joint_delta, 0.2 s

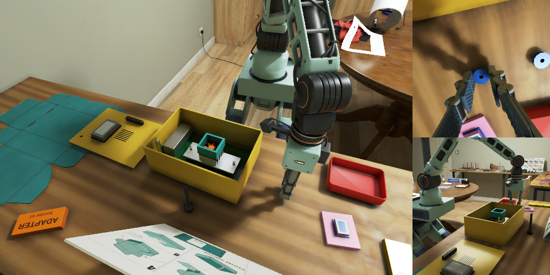R joints 1 33 21 95 -14 55 -62, 535 125 34, 0 0 -100, -100 6 0, 25. Torso joints 228. Base. Camera 905 56 545, -66 -25 -71, -32 95 -4

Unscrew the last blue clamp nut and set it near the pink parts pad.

R500504499506498488501475 B500500500
